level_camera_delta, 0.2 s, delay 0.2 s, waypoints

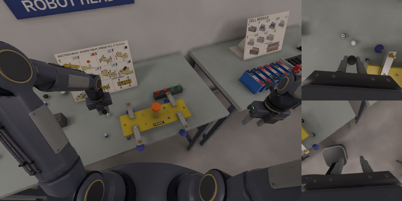R 429 526 269, 0 100 0, 99 0 -13, 50. L -247 629 387, -1 100 0, 94 1 34, 26. Base. Head 1 54. Camera 1594, 0 81 59, 100 0 0

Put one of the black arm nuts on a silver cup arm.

R500500500500499500500 L614460520500500499474 B500500500
